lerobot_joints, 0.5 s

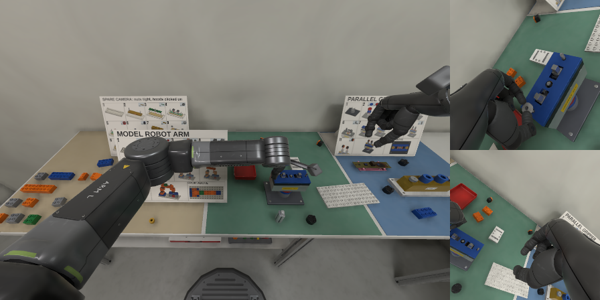R joints 84 84 -50 123 84 -90 38, 370 -367 1214, 0 0 -100, 100 -1 0, 10, tips 15 29 125, 15 64 126, 6 43 74, -10 40 66, -21 39 59. L joints 76 -4 -88 85 43 -73 63, 435 -193 985, 0 0 -100, -86 51 0, 5, tips 18 -32 107, 18 -60 109, 7 -45 64, -10 -42 57, -22 -42 52. Torso joints 373. Base. Head 0 45. Camera 74 -4 1468, 71 0 -71, 0 -100 0
{"right_j1.pos": 83.8, "right_j2.pos": 83.9, "right_j3.pos": -49.9, "right_j4.pos": 123.2, "right_j5.pos": 84.5, "right_j6.pos": -89.9, "right_j7.pos": 38.2, "right_grip.pos": 10, "right_thumb_x.pos": 15.3, "right_thumb_y.pos": 29.2, "right_thumb_z.pos": 124.7, "right_index_x.pos": 15.1, "right_index_y.pos": 64.4, "right_index_z.pos": 125.7, "right_middle_x.pos": 6.2, "right_middle_y.pos": 43.2, "right_middle_z.pos": 73.8, "right_ring_x.pos": -9.8, "right_ring_y.pos": 39.9, "right_ring_z.pos": 66.0, "right_little_x.pos": -21.4, "right_little_y.pos": 39.5, "right_little_z.pos": 59.4, "left_j1.pos": 76.2, "left_j2.pos": -4.5, "left_j3.pos": -88.2, "left_j4.pos": 84.9, "left_j5.pos": 43.3, "left_j6.pos": -73.0, "left_j7.pos": 63.1, "left_grip.pos": 6, "left_thumb_x.pos": 18.1, "left_thumb_y.pos": -32.1, "left_thumb_z.pos": 106.6, "left_index_x.pos": 17.9, "left_index_y.pos": -60.3, "left_index_z.pos": 108.6, "left_middle_x.pos": 6.5, "left_middle_y.pos": -44.7, "left_middle_z.pos": 64.3, "left_ring_x.pos": -10.2, "left_ring_y.pos": -42.4, "left_ring_z.pos": 57.1, "left_little_x.pos": -21.6, "left_little_y.pos": -41.6, "left_little_z.pos": 52.0, "t1.pos": 373.3, "forward.pos": 0.0, "left.pos": 0.0, "turn_left.pos": 0.0, "pan.pos": 0.1, "tilt.pos": 44.9}

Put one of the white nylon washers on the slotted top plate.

{"right_j1.pos": 83.8, "right_j2.pos": 83.9, "right_j3.pos": -49.9, "right_j4.pos": 123.2, "right_j5.pos": 84.5, "right_j6.pos": -89.9, "right_j7.pos": 38.2, "right_grip.pos": 10, "right_thumb_x.pos": 16.0, "right_thumb_y.pos": 28.9, "right_thumb_z.pos": 124.7, "right_index_x.pos": 14.9, "right_index_y.pos": 64.2, "right_index_z.pos": 125.7, "right_middle_x.pos": 6.3, "right_middle_y.pos": 43.2, "right_middle_z.pos": 73.6, "right_ring_x.pos": -9.8, "right_ring_y.pos": 39.9, "right_ring_z.pos": 66.0, "right_little_x.pos": -21.7, "right_little_y.pos": 40.0, "right_little_z.pos": 58.8, "left_j1.pos": 74.9, "left_j2.pos": -4.6, "left_j3.pos": -89.1, "left_j4.pos": 84.1, "left_j5.pos": 42.1, "left_j6.pos": -71.8, "left_j7.pos": 63.2, "left_grip.pos": 0, "left_thumb_x.pos": 17.9, "left_thumb_y.pos": -35.2, "left_thumb_z.pos": 104.6, "left_index_x.pos": 18.7, "left_index_y.pos": -56.0, "left_index_z.pos": 106.2, "left_middle_x.pos": 6.5, "left_middle_y.pos": -44.8, "left_middle_z.pos": 64.3, "left_ring_x.pos": -10.5, "left_ring_y.pos": -41.8, "left_ring_z.pos": 57.7, "left_little_x.pos": -21.0, "left_little_y.pos": -41.2, "left_little_z.pos": 52.5, "t1.pos": 373.3, "forward.pos": 0.0, "left.pos": 0.0, "turn_left.pos": 0.0, "pan.pos": 0.0, "tilt.pos": 44.9}
